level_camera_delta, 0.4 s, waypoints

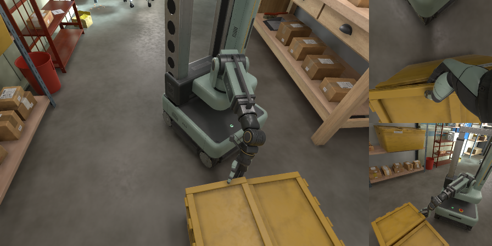R 249 863 429, -50 44 -75, 30 89 33, 16, tips 15 31 124, 20 61 125, 4 62 125, -12 61 123. Camera 1179, 4 74 67, 100 -5 0

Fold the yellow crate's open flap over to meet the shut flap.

R495498531502516499516t500490500i500510500m500512499r501511499
